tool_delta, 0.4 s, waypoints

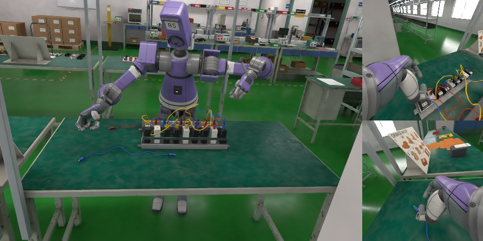R -386 571 1097, 12 73 -67, -99 15 -1, 11, tips 17 29 107, 18 65 108, 7 43 74, -10 40 66. L 272 415 1262, -56 82 8, 12 -2 99, 9, tips 17 -30 107, 18 -64 108, 6 -43 74, -10 -40 66. Base. Camera 692, 3 40 91, 100 -7 0

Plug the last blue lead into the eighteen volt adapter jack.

R465522594458477530499t500501500i500499500m500500500r500500499 L500500500500500500501t500500500i500500500m500500500r500500500 B500500500
